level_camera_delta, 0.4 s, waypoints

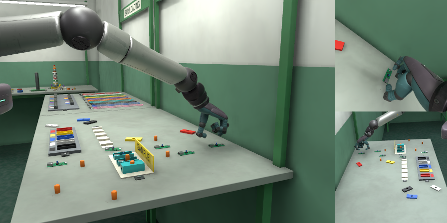R 154 272 925, 0 100 -1, 93 1 37, 29, tips 16 16 107, 16 78 108, 6 43 74, -10 40 66, -22 39 59. Base. Camera 302, 0 19 98, 100 1 0

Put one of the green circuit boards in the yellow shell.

R505513500501498499501t500500500i500501500m500500500r500500500l500500500 B500500500
